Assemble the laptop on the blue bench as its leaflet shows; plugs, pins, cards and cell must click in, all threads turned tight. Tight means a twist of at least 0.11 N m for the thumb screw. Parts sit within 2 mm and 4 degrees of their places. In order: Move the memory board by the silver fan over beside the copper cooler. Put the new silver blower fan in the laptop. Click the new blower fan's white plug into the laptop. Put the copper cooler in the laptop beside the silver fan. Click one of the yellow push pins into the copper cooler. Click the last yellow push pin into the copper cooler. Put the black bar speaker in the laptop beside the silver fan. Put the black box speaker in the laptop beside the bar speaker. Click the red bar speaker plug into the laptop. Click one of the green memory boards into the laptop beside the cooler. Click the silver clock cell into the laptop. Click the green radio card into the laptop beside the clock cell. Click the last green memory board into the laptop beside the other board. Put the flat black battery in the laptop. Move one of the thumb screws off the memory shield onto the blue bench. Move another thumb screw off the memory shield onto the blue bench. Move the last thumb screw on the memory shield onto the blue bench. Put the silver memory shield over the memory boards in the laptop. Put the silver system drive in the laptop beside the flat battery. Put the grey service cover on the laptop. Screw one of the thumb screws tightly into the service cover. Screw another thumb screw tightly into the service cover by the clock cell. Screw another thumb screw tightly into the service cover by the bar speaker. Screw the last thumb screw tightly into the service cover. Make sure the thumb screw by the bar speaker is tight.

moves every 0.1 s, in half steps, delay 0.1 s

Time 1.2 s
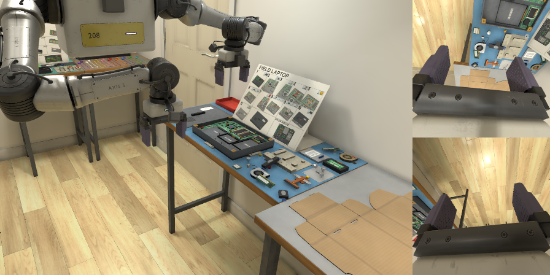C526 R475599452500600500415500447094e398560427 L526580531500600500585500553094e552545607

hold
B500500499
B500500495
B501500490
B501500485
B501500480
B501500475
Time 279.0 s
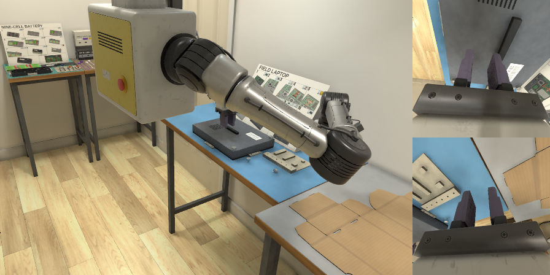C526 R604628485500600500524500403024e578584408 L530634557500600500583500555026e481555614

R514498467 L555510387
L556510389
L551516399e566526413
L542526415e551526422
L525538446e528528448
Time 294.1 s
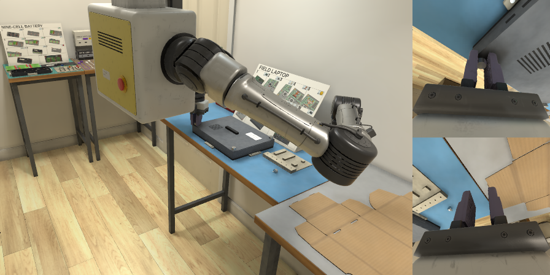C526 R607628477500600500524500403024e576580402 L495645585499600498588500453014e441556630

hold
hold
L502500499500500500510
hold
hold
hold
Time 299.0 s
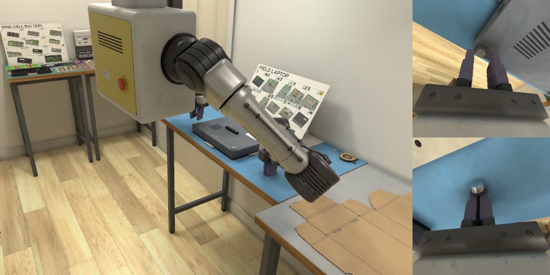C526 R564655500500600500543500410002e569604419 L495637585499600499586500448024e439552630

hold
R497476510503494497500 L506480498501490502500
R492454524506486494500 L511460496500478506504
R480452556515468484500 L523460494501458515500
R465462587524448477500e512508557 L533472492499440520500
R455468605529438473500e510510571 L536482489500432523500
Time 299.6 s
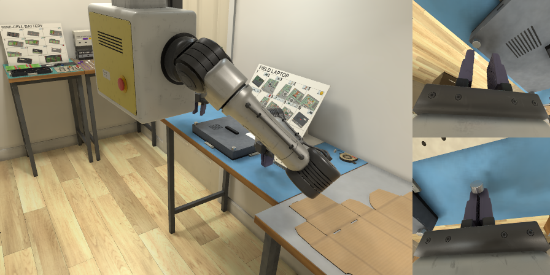C526 R561647509507599509558503418002e570604423 L499631584492600498595507469024e442550630

R454468610530436472500 L536488489500430523500
R452468610533434473500 L538490488498430524500e549498489
R451468611535436479500e503504563 L538490487498430524500
R448468610538436487500 L538488487500430523500
R446466611542434492500 L540488486498428524500
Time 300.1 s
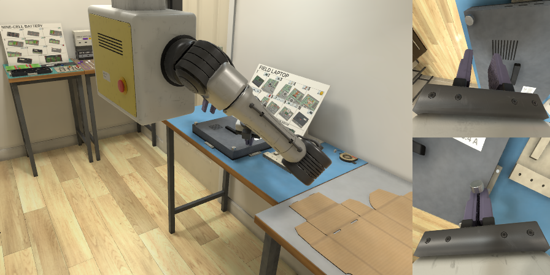C526 R548639538514589544594502466002e572607441 L509627581475596486591528532028e455549627

R446472604541436496500 L541492485490428520500
R448470597537442497500 L543490483483428512500
R459474581532452499500 L543490483480430509500
R470480558523464500500 L543488485477430508500
R485490529513480500500 L547488483477430508500e486518503
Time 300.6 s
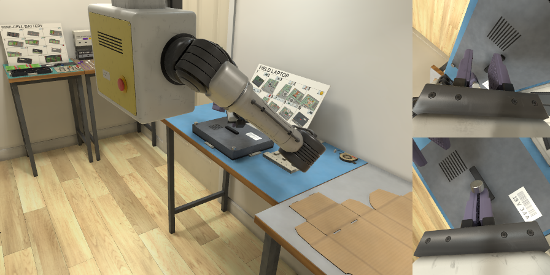C526 R535631563486570571598501518002e573605454 L520624577479588458548547574028e459554625

L548488485477428508500e484514504
L546488486479430507500e484512504
L543490489479436506500e484512504
L535492492482446504500
L528492494487458505500
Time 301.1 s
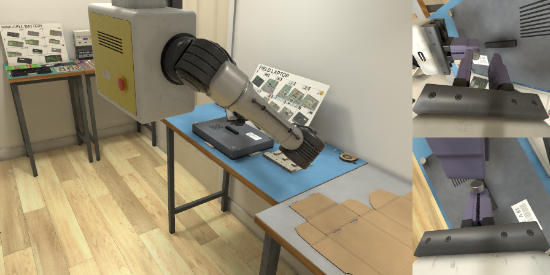C526 R534631565483567572597500524002e573604457 L532621573507577437494564577028e456557626

L516494496492478503500
hold
hold
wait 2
L500510489
L501518480
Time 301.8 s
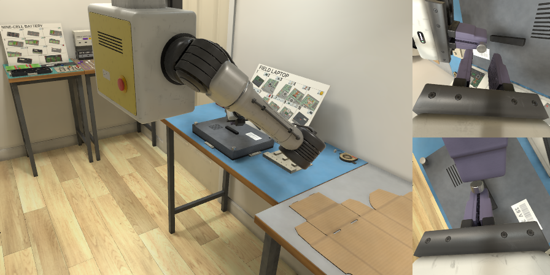C526 R534631565483567572597500523002e573604456 L535621572515574435483567572028e455558626

R500500500 L503518480
L502512489
R501500502502500499500 L502510493
L502508495
hold
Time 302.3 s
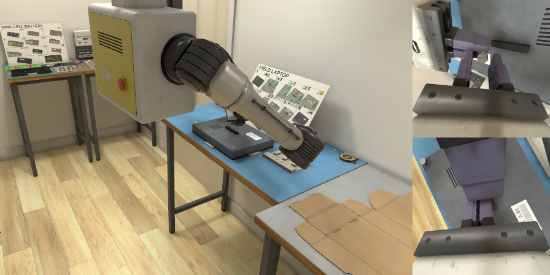C526 R534631565483567572597500523002e573604456 L535625569515574435483567572028e457561625

L501502497
L500500500500500500472
hold
hold
hold
L500500500
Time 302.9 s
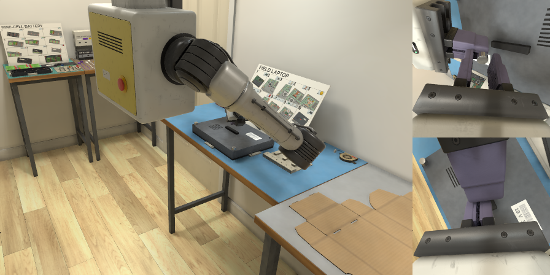C526 R534631565483567572597500523002e573604456 L536625568515574435483567572022e457561625

hold
hold
hold
R500500500500500500514
hold
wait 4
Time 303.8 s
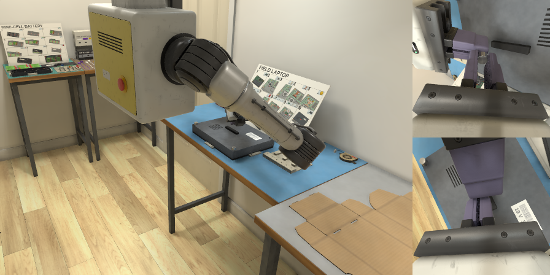C526 R534631565483567572597500523006e573604456 L536625568515574435483567572014e457561625

hold
hold
R502492493
R505480479
R510466462e522476471 L502500512505494502500
R512456449 L504500535515486505500
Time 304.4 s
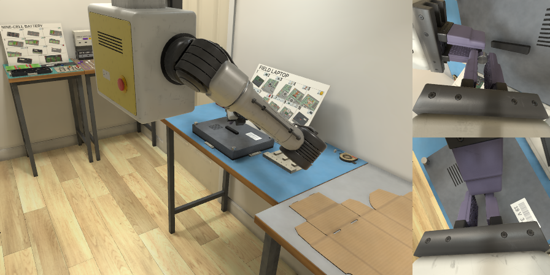C526 R534629563483567572597500523016e574603455 L535625568515574435483567572014e457561625

R518460445496500499500 L505506568529474511500
R525482446487500498500 L506520600545462518500e510436503
R537498438477500495500 L508528623551454524500e528428496
R551506422468500492500 L509528631553452530500
R561506408461500491500 L506530625548454534500
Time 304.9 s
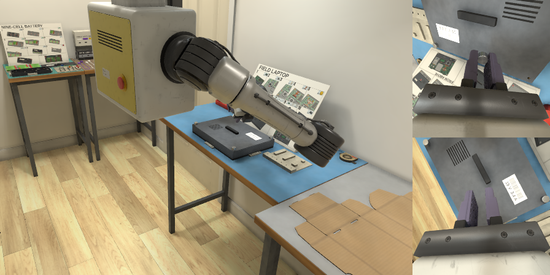C526 R540622549484573566597500523016e581594444 L537629588518592464455540580014e459549626

R564502401461498491500 L504532611543458531500
R564504399459498491500e518436443 L500542583532468525500e537522485
R563504397458500490500e514440444 L500548547518482515500
R564504399458500490500e509448448 L498544518507492508500
R565506398459500491500e505456449 L499524503
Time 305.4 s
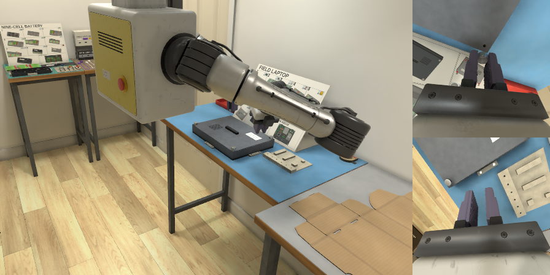C526 R557623523492593536597500523016e587579429 L538638613501600499426502567014e469548622

R563502403461500491500
R558502411463500492500
R543510429470500494500
R527524456482500496500 L500500500
R514524480490500497500
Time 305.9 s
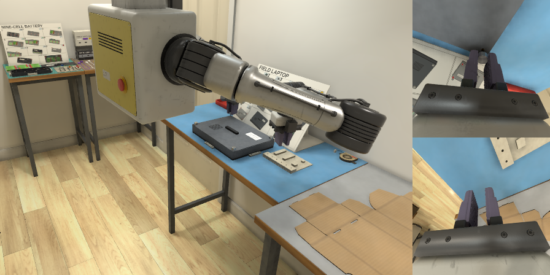C526 R572624499499600505597500523016e587570417 L538641614500600500425500566014e470550621

R506514492
R501504497
R500500500
hold
hold
hold
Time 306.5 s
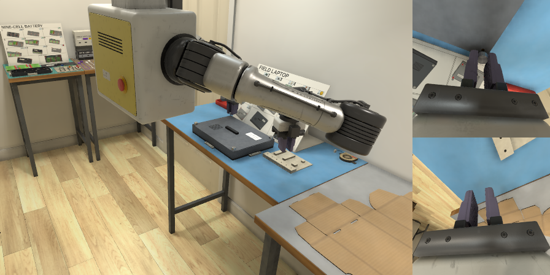C526 R573627496500600500597500523016e586570416 L538641614500600500425500566014e470550621

hold
R501500502
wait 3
L500504500
L498510501
L498512501
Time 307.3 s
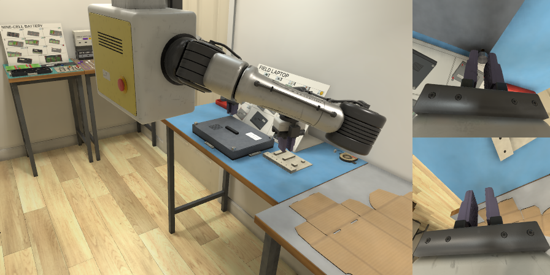C526 R574627497500600500597500523016e586570416 L538642614500600500425500566014e470550621

L500510500
hold
hold
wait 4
L499496503
hold
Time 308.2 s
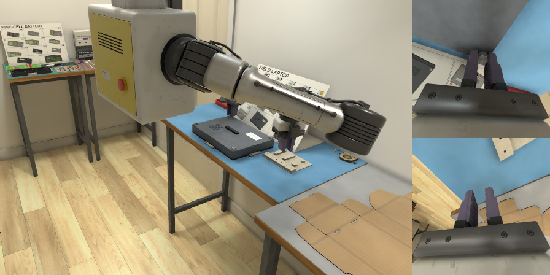C526 R573627497500600500597500523016e586570416 L537644614500600500425500566014e470551621

hold
hold
L502498499500546500500
L505504496500590500500e501504497
L504506492500608500500
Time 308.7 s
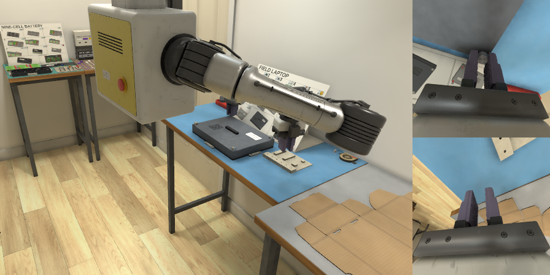C526 R574627497500600500597500523016e586570416 L538643614500600500434500575014e470552621

L502502493500610500500
L499500492500612500500e498502501
L498500494500604500510e500496500
L499500496500564500503
L494500502500524500500
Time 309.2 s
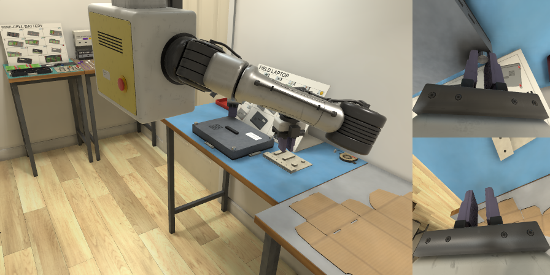C526 R574627496500600500597500523016e586570416 L538644611500600500527500596014e471553621

L469502513
L442502521
L452500513
L489500498
L545500478
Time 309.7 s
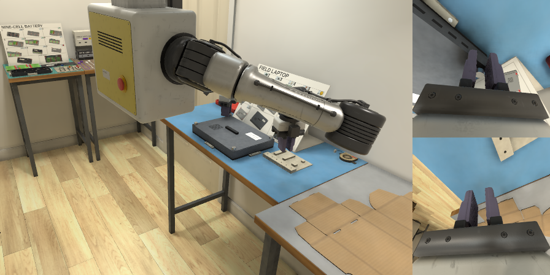C526 R573627497500600500597500523016e586570417 L530644614500600500537500593017e463551624

L580500467e571510466
L566500476
L524500502
L463500526
L424500536
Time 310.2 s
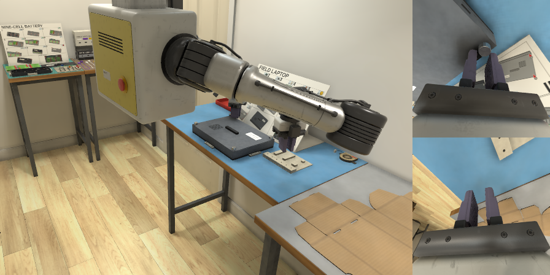C526 R574627496500600500597500523016e586570416 L541644610500600500537500593017e473553619

R497500503 L433500526
L475500502
L538500476e533500484
L576500464e567508468
L566500476
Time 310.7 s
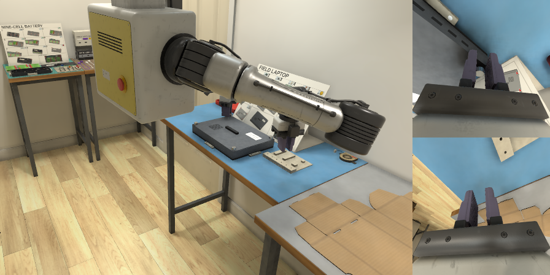C526 R573627497500600500597500523016e586570417 L533644613500600500537500593017e466552623

L524500502
L463500528
L422500536
L431500527
L473498503
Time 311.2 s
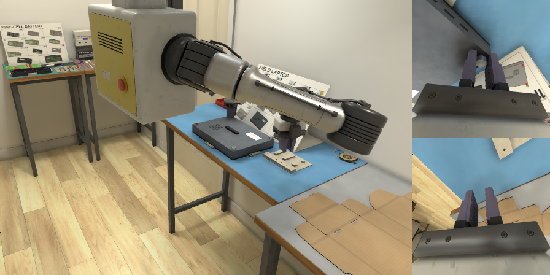C526 R574627496500600500597500523016e586570416 L534644613500600499537501593018e467552623

L538498476e539502484
L578500464e569508467
L566500476e556512472
L524500502e516504490
L461502527e466496518
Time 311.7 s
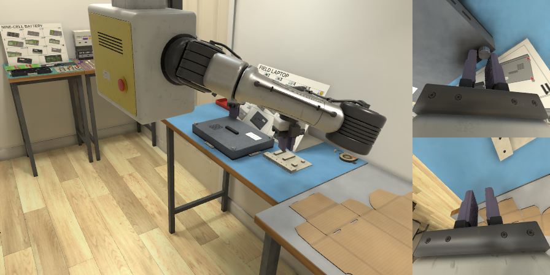C526 R574627497500600500597500523016e586570416 L541644610500600500537500593017e473553619

L422500536e431484533
L431500527e444486527
L475500502e486494507
L538500476e535508485
L576498464e565512468
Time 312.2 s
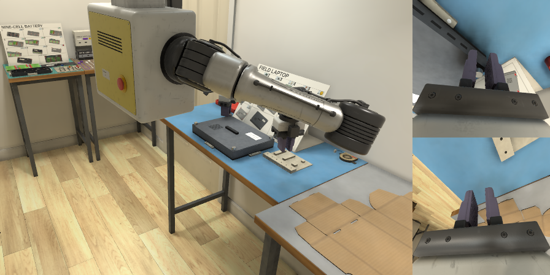C526 R573627497500600500597500523016e586570417 L530644614500600500537500593017e464552624

L566498476
L524500502
L461502527
L422500536
L436500534
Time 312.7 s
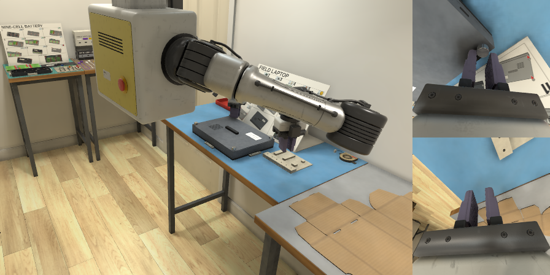C526 R574627496500600500597500523016e586570416 L539644611500600499537501593018e471553621

L474498518
hold
hold
L499500492
L503500484e508494497
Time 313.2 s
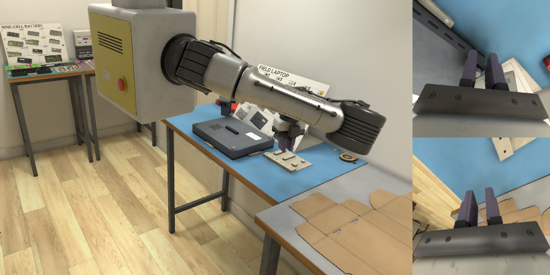C526 R573627497500600500597500523016e586570416 L530644615500600500537500593017e463552624

L539500473e536498483
L575500467e569512467
L566500476
L525500499
L461500527
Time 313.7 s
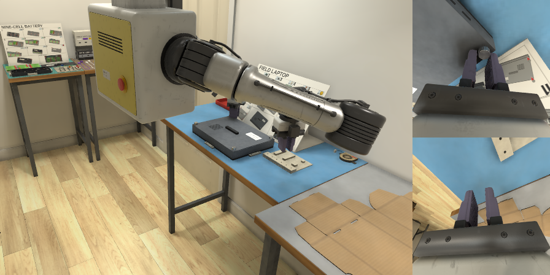C526 R574627496500600500597500523016e586570416 L541644610500600500537500593017e473553619

L422500536
L431500527
L472500504
L534500477e537502485
L576500462e565508468
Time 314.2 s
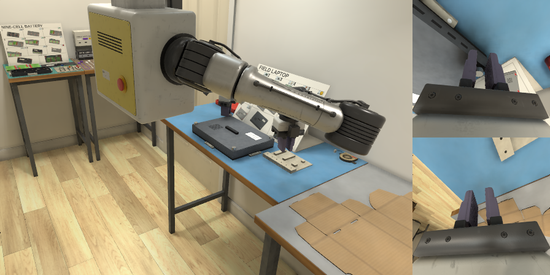C526 R573627497500600501597500523016e586570416 L530644614500600500537500593017e464552624

L557500475e549510476
L512500498e507500495
L479502512
L469500515500500500483
L482502509
